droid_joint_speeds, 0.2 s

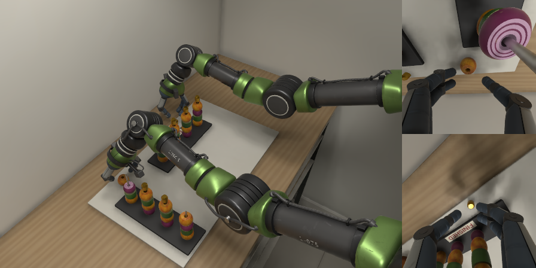R joints 10 54 44 34 -78 119, 792 -281 69, 0 0 -100, -65 -76 0, 27, tips 0 -23 146, 12 21 146, -12 22 147. L joints -19 53 45 -41 -80 -83, 808 39 71, 32 -12 -94, 34 94 0, 47, tips 0 32 145, 12 -31 147, -12 -32 146. Torso joints 588. Base. Camera 300 519 900, 30 -63 -71, -90 -43 0

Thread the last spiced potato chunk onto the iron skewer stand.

[0.00, 0.00, 0.00, 0.00, 0.00, 0.00, 0.79, 0.000, 0.000, 0.000, 0.000, 0.000, 0.000, 0.000, 0.000, 0.000, 0.00, -0.02, -0.11, -0.01, 0.10, 0.08, 0.63, 0.000, 0.000, 0.000, 0.000, 0.000, 0.000, 0.000, 0.000, 0.000, 0.000, 0.000, 0.000, 0.00]
